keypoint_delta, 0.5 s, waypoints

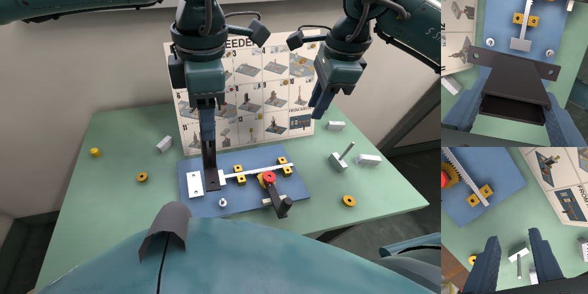R 216 276 348, 0 100 0, 14 0 99, 32. L -26 233 260, -1 100 0, 16 0 -99, 61. Base. Head -12 50. Camera 1257, 0 77 64, 100 0 0

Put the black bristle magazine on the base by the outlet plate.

R500500500 L517544494504500510500500490 B500500500
